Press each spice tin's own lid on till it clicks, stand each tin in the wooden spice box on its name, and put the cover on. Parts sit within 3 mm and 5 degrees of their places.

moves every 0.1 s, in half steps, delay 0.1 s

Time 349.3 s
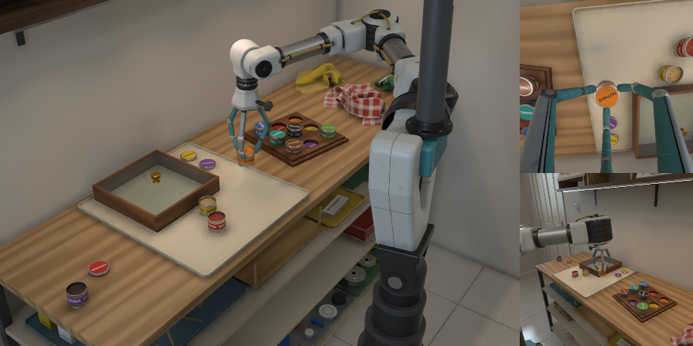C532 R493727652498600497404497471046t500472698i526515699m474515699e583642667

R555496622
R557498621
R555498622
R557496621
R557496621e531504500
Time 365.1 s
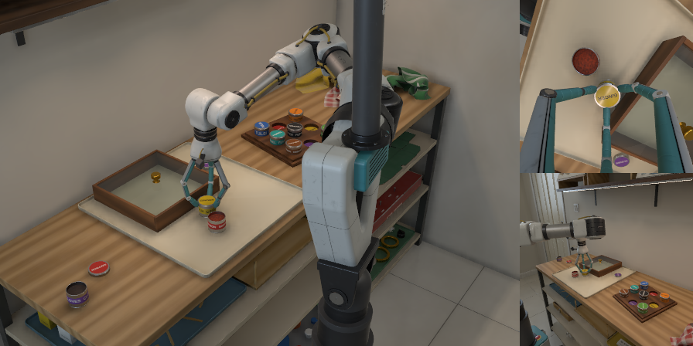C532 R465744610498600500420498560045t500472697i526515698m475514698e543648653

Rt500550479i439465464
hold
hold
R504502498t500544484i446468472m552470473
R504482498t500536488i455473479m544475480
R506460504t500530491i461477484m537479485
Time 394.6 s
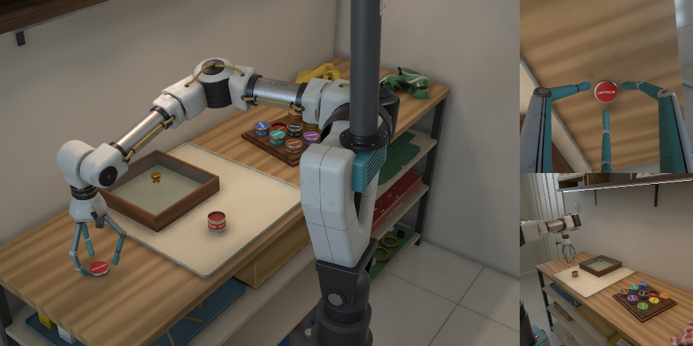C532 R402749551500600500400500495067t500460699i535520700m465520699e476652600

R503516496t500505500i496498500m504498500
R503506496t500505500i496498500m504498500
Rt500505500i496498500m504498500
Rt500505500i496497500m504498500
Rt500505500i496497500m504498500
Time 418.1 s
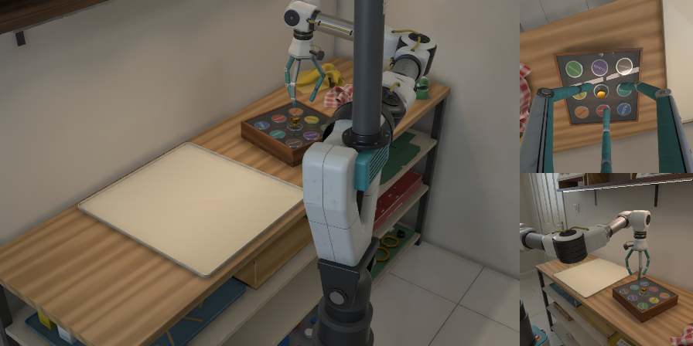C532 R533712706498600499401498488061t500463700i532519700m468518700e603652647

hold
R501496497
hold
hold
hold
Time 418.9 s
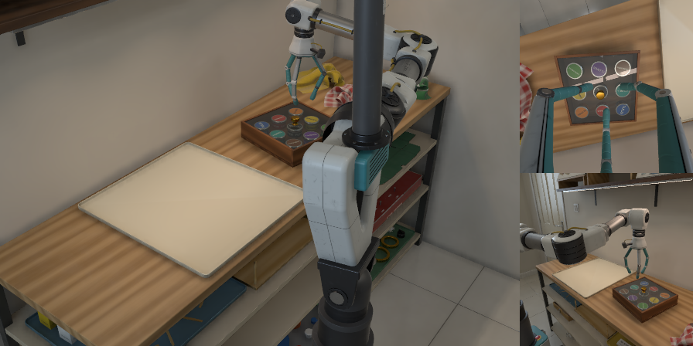C532 R534711705498600498401498488060t500464700i532519700m468518700e604652646

done
